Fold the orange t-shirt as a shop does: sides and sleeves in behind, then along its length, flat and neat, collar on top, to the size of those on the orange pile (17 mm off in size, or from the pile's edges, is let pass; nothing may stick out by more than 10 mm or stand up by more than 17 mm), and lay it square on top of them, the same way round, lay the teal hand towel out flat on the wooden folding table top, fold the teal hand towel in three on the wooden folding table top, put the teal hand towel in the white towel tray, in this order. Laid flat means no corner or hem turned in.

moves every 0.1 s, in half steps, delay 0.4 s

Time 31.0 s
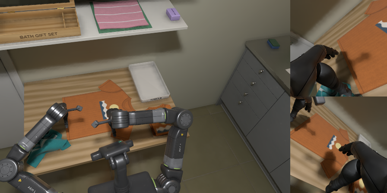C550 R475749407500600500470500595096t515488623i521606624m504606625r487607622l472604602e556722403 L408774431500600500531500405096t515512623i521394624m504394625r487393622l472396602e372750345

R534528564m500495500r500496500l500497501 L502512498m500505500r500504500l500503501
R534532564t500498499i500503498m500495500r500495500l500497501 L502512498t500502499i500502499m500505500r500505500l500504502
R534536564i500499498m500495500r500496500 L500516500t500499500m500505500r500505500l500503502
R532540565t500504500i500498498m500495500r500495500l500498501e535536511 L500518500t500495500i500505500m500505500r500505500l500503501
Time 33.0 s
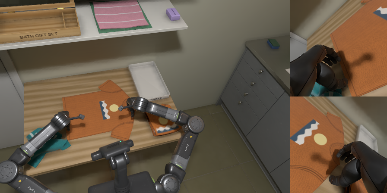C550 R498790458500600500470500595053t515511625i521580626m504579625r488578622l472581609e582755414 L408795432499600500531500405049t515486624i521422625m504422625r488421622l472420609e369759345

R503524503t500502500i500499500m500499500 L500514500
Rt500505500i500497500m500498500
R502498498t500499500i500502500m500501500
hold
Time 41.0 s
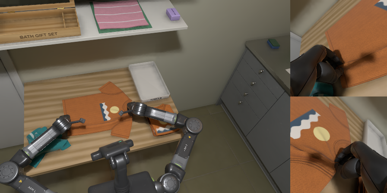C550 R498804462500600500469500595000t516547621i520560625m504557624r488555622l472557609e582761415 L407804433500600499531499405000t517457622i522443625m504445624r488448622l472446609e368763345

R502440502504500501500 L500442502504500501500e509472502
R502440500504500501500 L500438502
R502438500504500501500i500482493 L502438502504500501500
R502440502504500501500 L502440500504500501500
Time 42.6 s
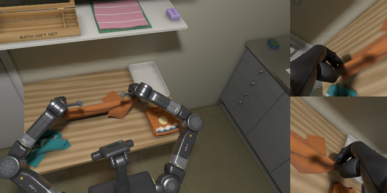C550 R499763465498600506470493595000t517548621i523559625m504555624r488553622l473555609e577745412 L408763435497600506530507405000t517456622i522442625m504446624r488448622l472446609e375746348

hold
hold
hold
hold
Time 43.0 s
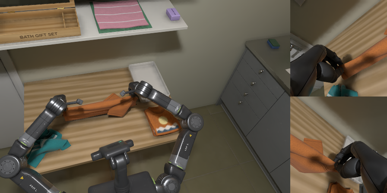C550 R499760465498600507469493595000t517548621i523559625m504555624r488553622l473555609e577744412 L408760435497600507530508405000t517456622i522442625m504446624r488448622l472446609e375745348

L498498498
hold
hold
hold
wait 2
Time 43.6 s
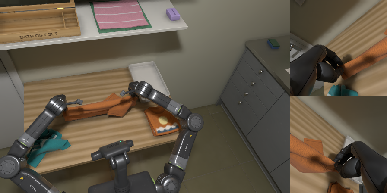C550 R499760465498600507470493595000t517548621i523559625m504555624r488553622l473555609e577744412 L408760435497600507530508405000t517456622i522442625m504446624r488448622l472446609e375744347

R503488495502500502500 L503490495
R505478493 L505480493502500502500
R506468490504500501500 L506468490504500501500
R506464489504500501500 L508464488504500501500
R508462488504500501500 L508460488504500501500
R508460488504500501500 L508460488504500501500
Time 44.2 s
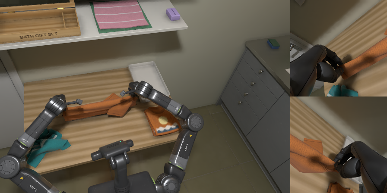C550 R499759464498600508470492595000t517548621i523559625m504555624r488553622l473555609e577744412 L408759435497600508531508405000t517456622i522442625m504446624r488448622l472446609e375744347

R509456486504500501500 L507456486504500501500
R509452486507500503500 L509452484505500503500
R509448484507500503500 L509450484507500503500
R511448485507500503500 L509448484507500503500
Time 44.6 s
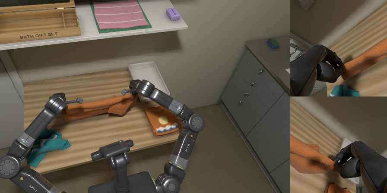C550 R500753463497599510470489595000t517548621i523559625m504555624r488553622l473555609e577741411 L409753433496599511530511405000t517456622i522442625m504446624r488448622l472446609e376742347

R509450484504500501500 L509448484506500501500e511476494
R509448484506500501500 L511448485506500501500
R509448484506500501500 L511448483506500501500
R511448483507500503500 L509450484507500503500
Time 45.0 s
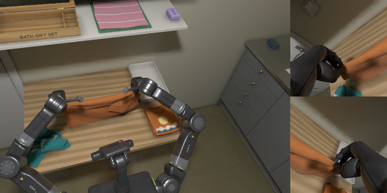C550 R502744460495599514470485594000t517548621i523559625m504555624r488553622l473555609e578738409 L410744431495599514530515406000t517456622i522442625m504446624r488448622l472446609e378739346

R509450484505500503500 L507450484
R509450484507500503500 L509450486505500503500
R509454486 L509452486506500501500
R509456486506500501500e499480486 L507456486506500501500
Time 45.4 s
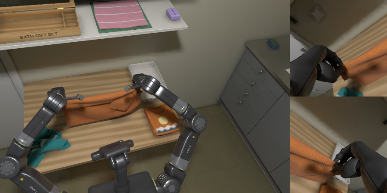C550 R504734458494598518470481593000t517548621i523559625m504555624r488553622l473555609e577735407 L412734428494598518530519407000t517456622i522442625m504446624r488448622l472446609e380734345

R508460488504500501500 L505460487504500501500
R508462488504500501500 L508462488504500501500
R506468489504500501500 L508466490504500501500
R506472490 L504472491
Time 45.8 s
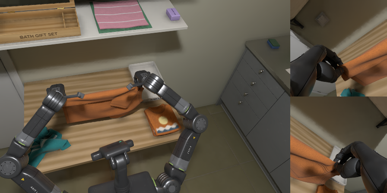C550 R505725456493597521470478593000t517548621i523559625m504555624r488553622l473555609e577731405 L414725426493597522530523407000t517456622i522442625m504446624r488448622l472446609e382730344

R503482493502500502500 L503482493502500502500
hold
hold
hold
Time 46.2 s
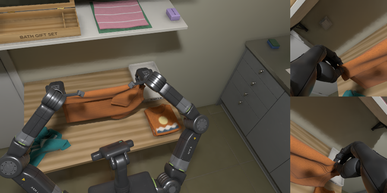C550 R506719454492597524470475592000t517548621i523559625m504555624r488553622l473555609e577728402 L415719424492597524530525408000t517456622i522442625m504446624r488448622l472446609e384727344

R502498498
hold
hold
hold
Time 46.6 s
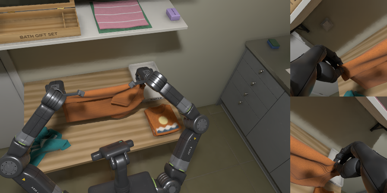C550 R507717453492597525470474592000t517548621i523559625m504555624r488553622l473555609e576727402 L415717424492597525530526408000t517456622i522442625m504446624r488448622l472446609e385727343

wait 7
R496500511 L496502509
R491504524 L491506523498500498500
R488510537498500498500 L488512537e510502518
R487514544 L487514544496500499500
R485518546496500499500 L485516546
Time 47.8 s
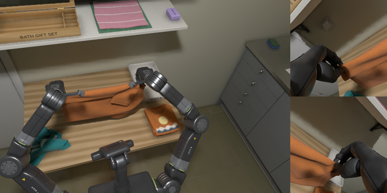C550 R507717453492597525470474592000t517548621i523559625m504555624r488553622l473555609e577727402 L415717424492597525530526408000t517456622i522442625m504446624r488448622l472446609e385727343

R483520547 L485520546498500498500
R485524546498500498500 L485526546498500498500
R485530546498500498500 L483530545496500499500
R487534542496500499500 L485534542496500499500
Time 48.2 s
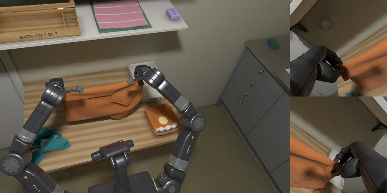C550 R505719460492597523470475592000t517548621i523559625m504555624r488553622l473555609e573728404 L413720430493597523530524408000t517456622i522442625m504446624r488448622l472446609e387727346

R486538540496500499500 L488536539496500499500
R487536536496500499500 L489538535
R490536531 L490538531498500498500
R493534524498500498500 L491536524498500498500e501514514
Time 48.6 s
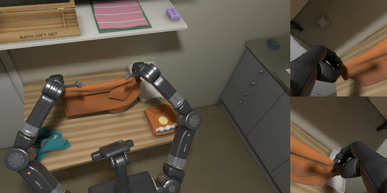C550 R502725469493598521470478593000t517548621i523559625m504555624r488553622l473555609e568730407 L410725440494598520530521407000t517456622i522442625m504446624r488448622l472446609e388729352

R494530520 L494528520
R498518511 L496516509
L500506502500500500500
hold
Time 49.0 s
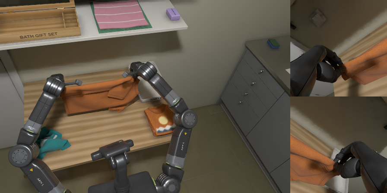C550 R499732477494598518470481593000t517548621i523559625m504555624r488553622l473555609e565733410 L407733447494598518530518406000t517456622i522442625m504446624r488448622l472446609e389733356

hold
hold
L500498498
hold
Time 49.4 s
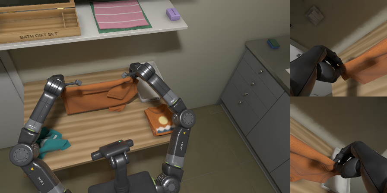C550 R498737480495598517470482594000t517548621i523559625m504555624r488553622l473555609e565735412 L406737450495598517530518406000t517456622i522442625m504446624r488448622l472446609e389735357

hold
hold
hold
hold
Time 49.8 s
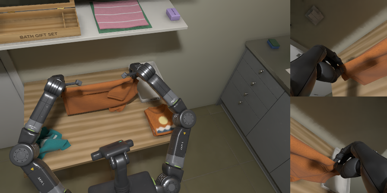C550 R498737480495598517470482594000t517548621i523559625m504555624r488553622l473555609e565735412 L407737450495598517530517406000t517456622i522442625m504446624r488448622l472446609e389735357

hold
hold
hold
hold
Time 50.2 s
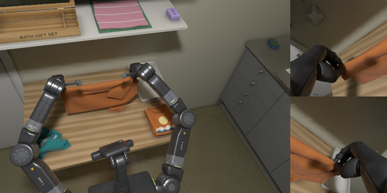C550 R498737480495598517470482594000t517548621i523559625m504555624r488553622l473555609e565735412 L407737450495598517530517406000t517456622i522442625m504446624r488448622l472446609e389735357

hold
hold
hold
hold
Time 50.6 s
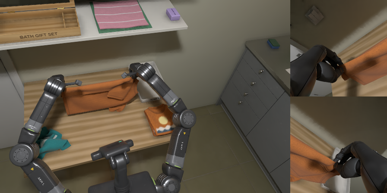C550 R498737480495598517470482594000t517548621i523559625m504555624r488553622l473555609e565735412 L407737450495598517530517406000t517456622i522442625m504446624r488448622l472446609e389735357

hold
hold
hold
hold
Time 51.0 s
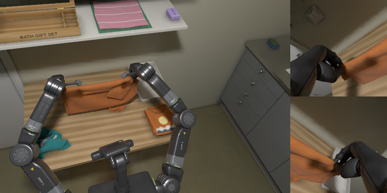C550 R498737480495598517470482594000t517548621i523559625m504555624r488553622l473555609e565735412 L407737450495598517530517406000t517456622i522442625m504446624r488448622l472446609e389735357

hold
R502486489 L502486491
R504474483 L504474483
R507462474502500502500 L509462474502500502500
R510460469 L510460469
R511458467502500502500 L509456467504500501500
R511456465502500502500 L511456465
R512456461504500501500 L512456461504500501500
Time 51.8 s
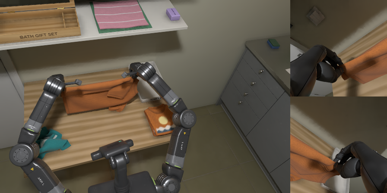C550 R499734478495598517470482594000t517548621i523559625m504555624r488553622l473555609e565734411 L407734448495598517530517406000t517456622i522442625m504446624r488448622l472446609e389734356

R513458456 L513456458
R515460454504500501500 L515460454504500501500
R514466452 L516464451504500501500e497480476
R516474450504502501500 L516474450
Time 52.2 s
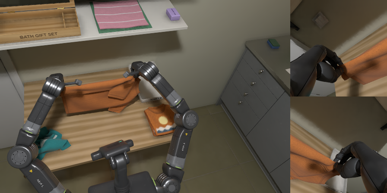C550 R501726472493598519470480593000t517548621i523559625m504555624r488553622l473555609e566731409 L409726442494598519530520407000t517456622i522442625m504446624r488448622l472446609e389730354

R517480447 L515480446502500502500
R519486445504500501500 L517488445504500501500
R516490443e533496481 L516490443504500501500
R518494443502500502500 L518492443502500502500
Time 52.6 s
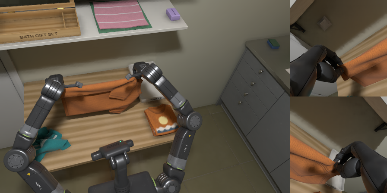C550 R503719464493597521470477593000t517548621i523559625m504555624r488553622l473555609e569728406 L412719434493597522530523407000t517456622i522442625m504446624r488448622l472446609e389727349

R518492441502500502500 L518492441502500502500
R518494441504500501500 L520494442502500502500
R516494443 L518496443502500502500e487496470
R517496445502500500500 L517494445502500502500
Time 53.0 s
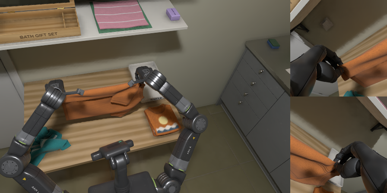C550 R506717453492597524470475592000t517548621i523559625m504555624r488553622l473555609e575727402 L415717424492597524530526408000t517456622i522442625m504446624r488448622l472446609e386726344

R517494447502500502500 L515494446504500501500
R515496448 L516496450
R514496452502500502500 L516496451
R513496458 L513498458500500500500
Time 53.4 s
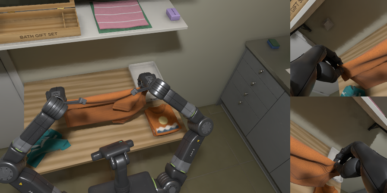C550 R510717443492596527471472592000t517548621i523559625m504555624r488553622l473555609e581727399 L419716413491596526530528409000t517456622i522442625m504446624r488448622l472446609e383726338

R513498464502500500500 L512498463502500500500
R507498476 L507498476
hold
hold
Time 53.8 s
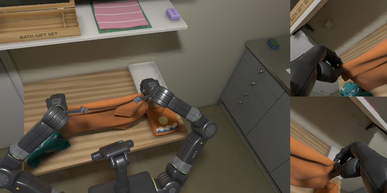C550 R513716433491595529471470591000t517548621i523559625m504555624r488553622l473555609e585727396 L421716404491596528529530409000t517456622i522442625m504446624r488448622l472446609e381725334

hold
hold
hold
hold
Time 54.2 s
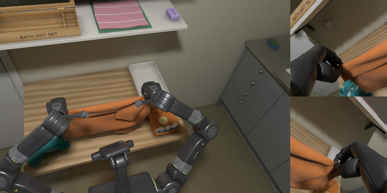C550 R514716429491595529471470591000t517548621i523559625m504555624r488553622l473555609e587727395 L423716400491595529530531410000t517456622i522442625m504446624r488448622l472446609e380725332

hold
hold
hold
hold
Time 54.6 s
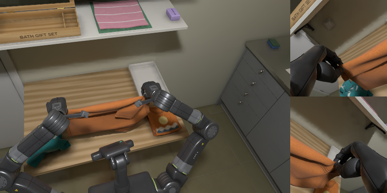C550 R514716430491595529471470591000t517548621i523559625m504555624r488553622l473555609e587727395 L423716400491595529530530409000t517456622i522442625m504446624r488448622l472446609e380725332

hold
hold
hold
hold
